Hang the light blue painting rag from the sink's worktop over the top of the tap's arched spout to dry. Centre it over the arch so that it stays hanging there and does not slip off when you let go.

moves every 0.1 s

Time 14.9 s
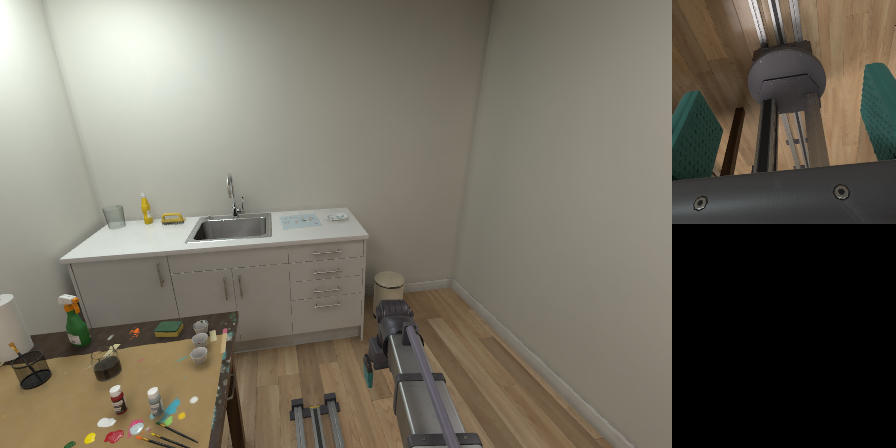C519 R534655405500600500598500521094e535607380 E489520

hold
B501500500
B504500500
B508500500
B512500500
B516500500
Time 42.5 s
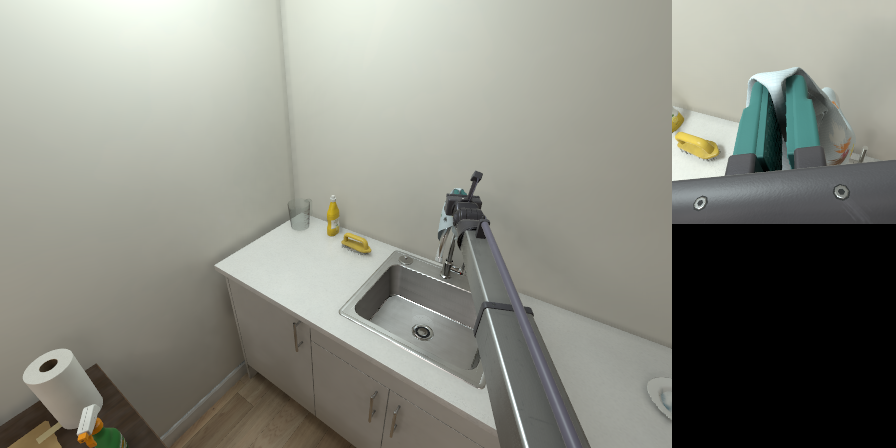C530 R599607487518508598598500482008e586603415 E536531

R500528500e500524500
R500527500e500524500
R500527500e500524500
R500527500e500524500
R500527500e500524500
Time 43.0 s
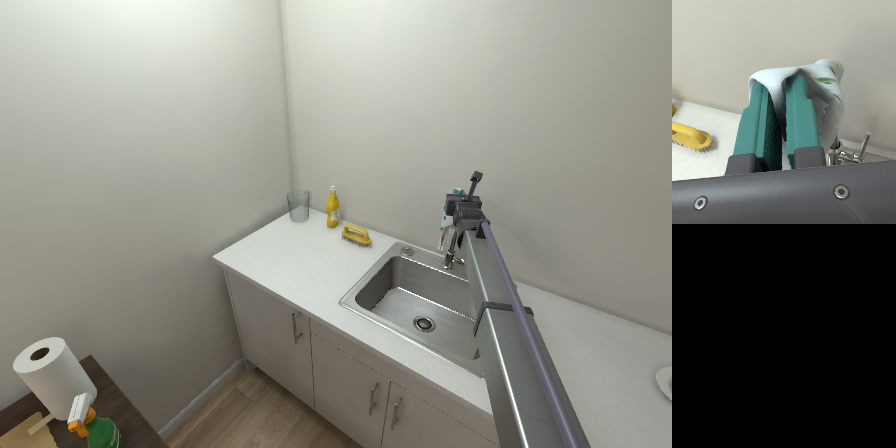C530 R599607487518508598598500482008e586603415 E536531

R500527500e500524500
R500525500e500524500
R500519500e500522500
R500510500e500513500
hold
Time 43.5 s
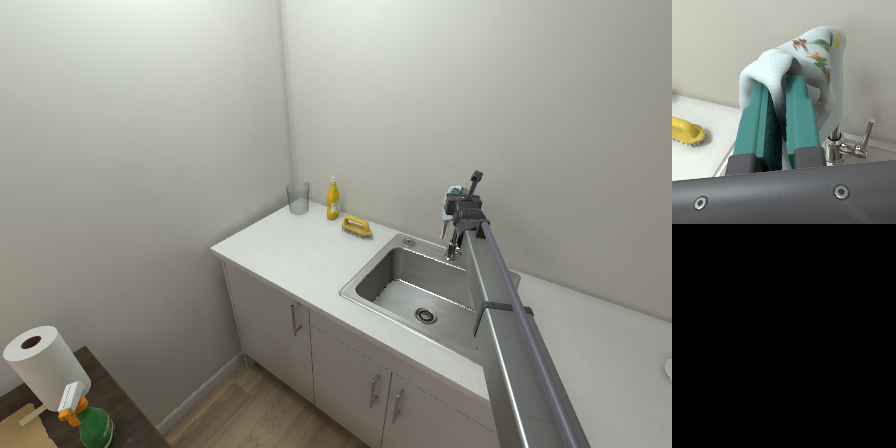C530 R599606487518507598598500482008e586603415 E536531

hold
hold
hold
hold
hold
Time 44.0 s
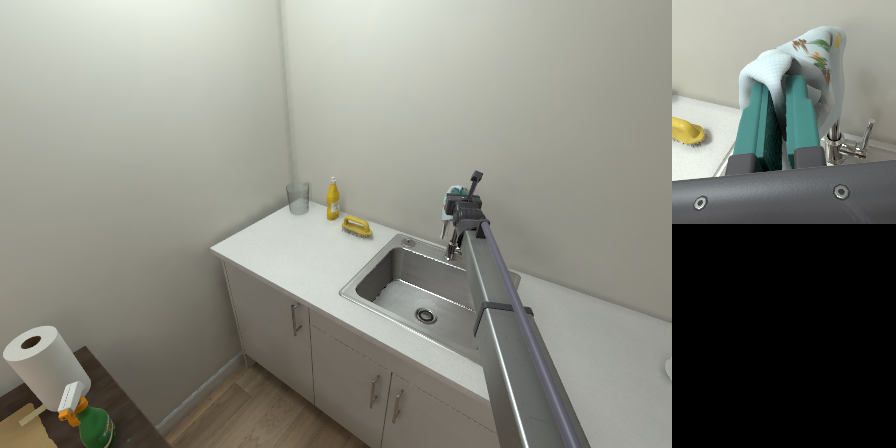C530 R599606487518507598598500482008e586603415 E536531

hold
hold
hold
hold
hold
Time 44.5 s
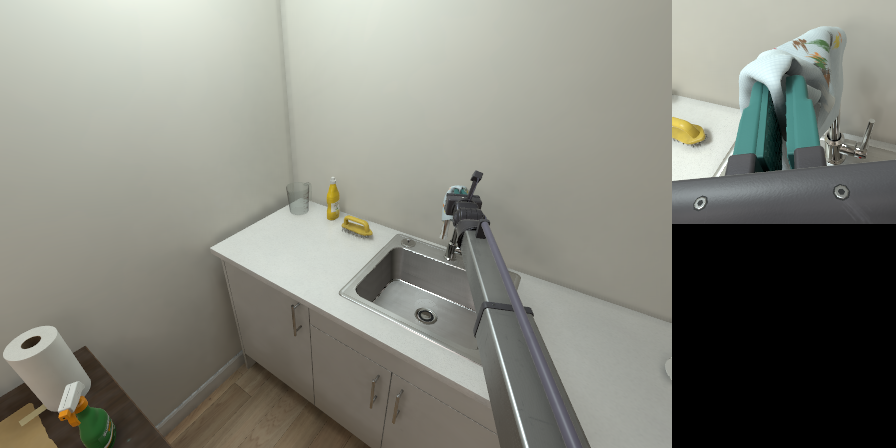C530 R599606487518507598598500482008e586603415 E536531

hold
hold
R500500500500500500532
hold
hold
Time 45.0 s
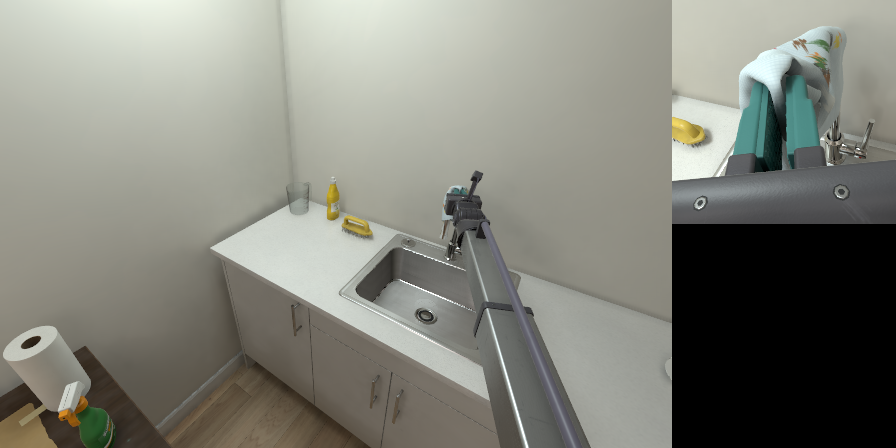C530 R599606487518507598598500482008e586603415 E536531

hold
hold
hold
hold
hold
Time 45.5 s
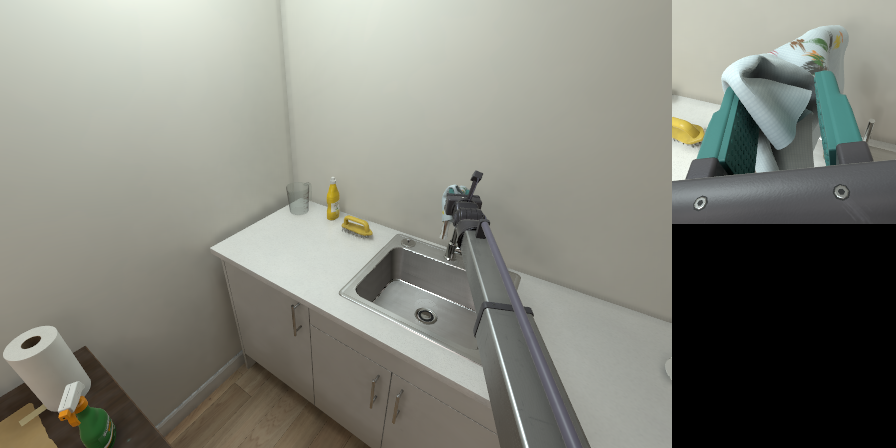C530 R599606487518507598598500482040e586603415 E536531

hold
hold
hold
hold
R500500499
R499500494
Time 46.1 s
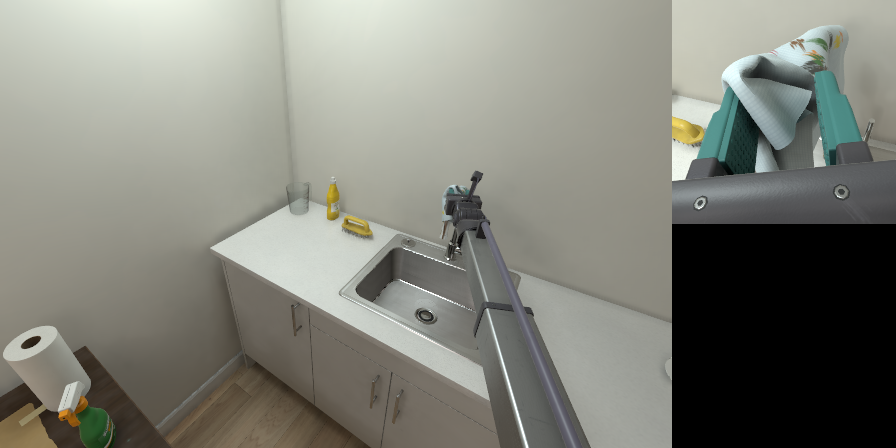C530 R599606487518507598598500482040e586603415 E536531

R497500487
R495500477
R494500468
R492500460
R491500454
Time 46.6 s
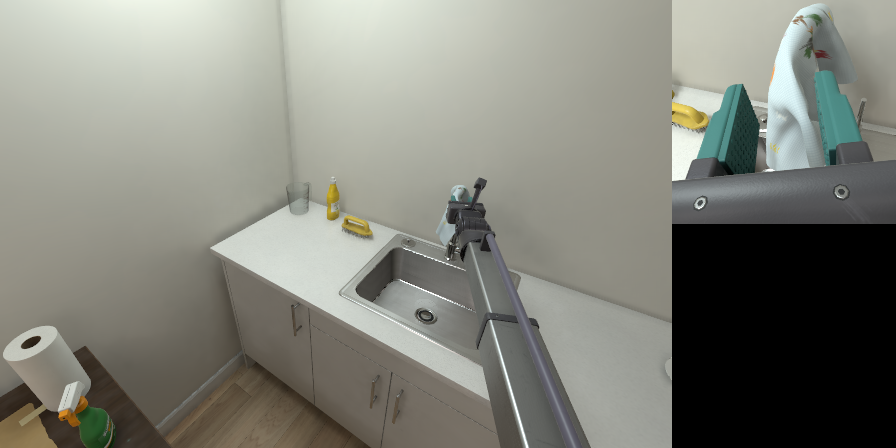C530 R597606472518507598598500482040e584603402 E536531

R490500450
R490500448
R490500447
R490500449
R492500458
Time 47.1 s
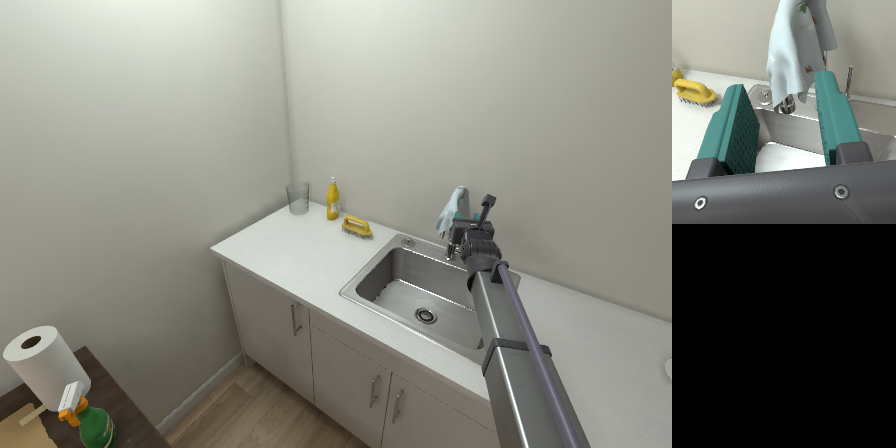C530 R592606446518507598598500482040e579603376 E536531

R494501469
R497501484
hold
R500500500
hold
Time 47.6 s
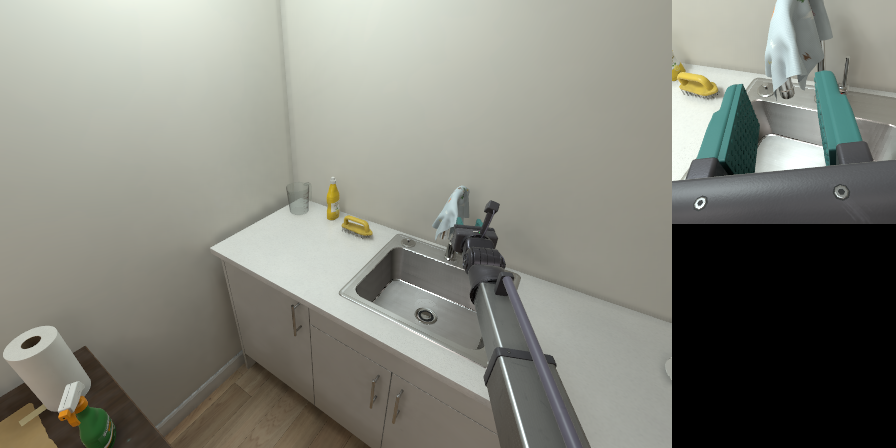C530 R591606440518507598598500482040e578603368 E536531

hold
hold
hold
hold
hold
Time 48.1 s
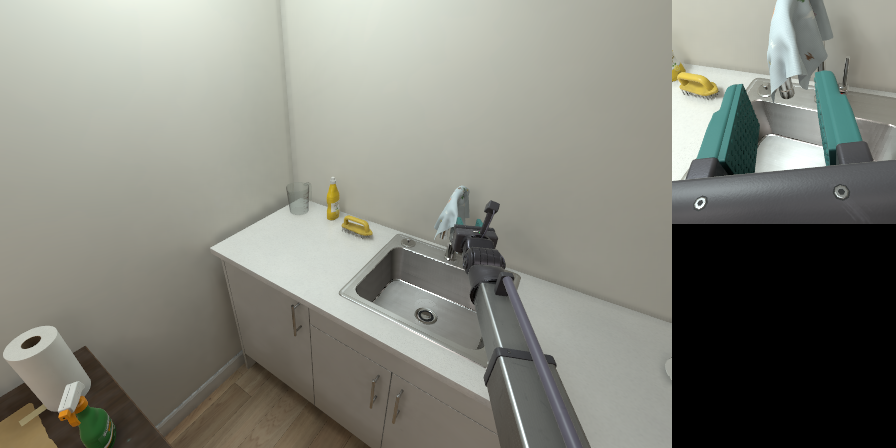C530 R591606440518507598598500482040e578603368 E536531

hold
hold
hold
hold
hold
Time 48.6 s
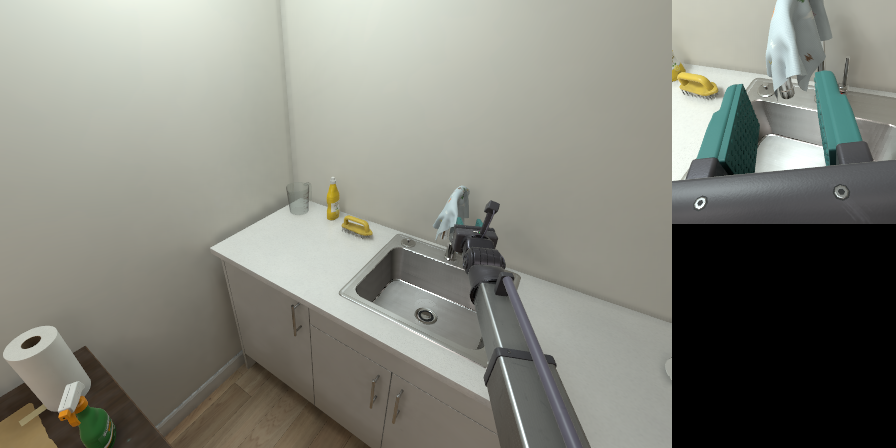C530 R591606440518507598598500482040e578603368 E536531

hold
hold
hold
hold
hold
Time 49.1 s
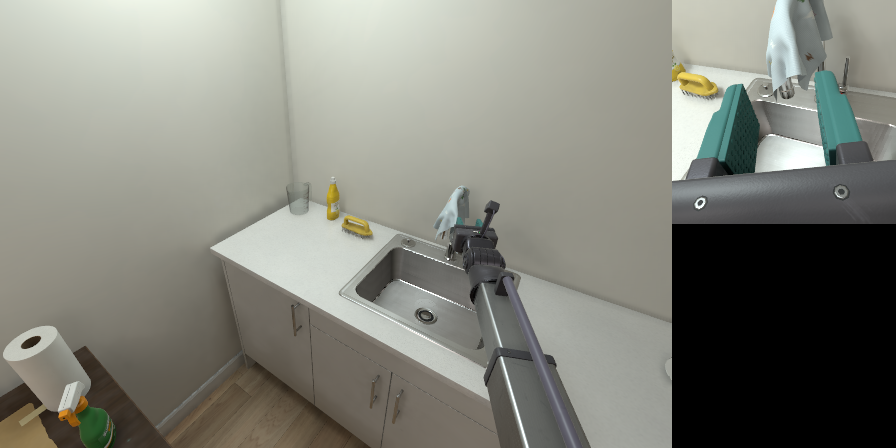C530 R591606440518507598598500482040e578603368 E536531

hold
hold
hold
hold
hold
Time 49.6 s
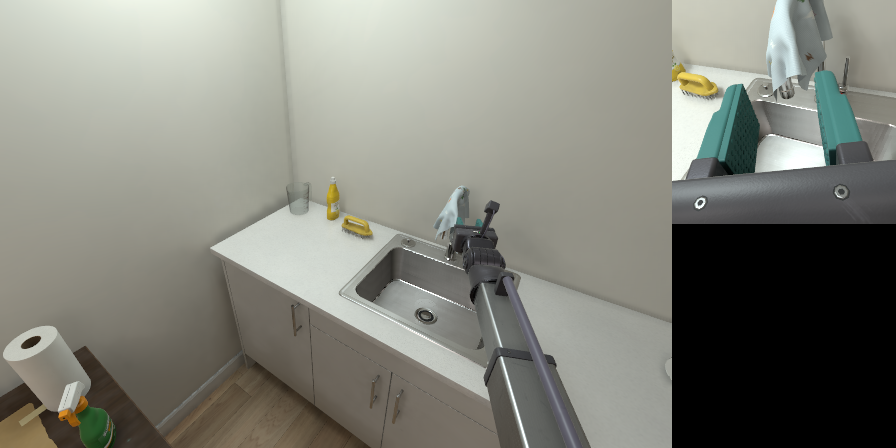C530 R591606440518507598598500482040e578603368 E536531

done
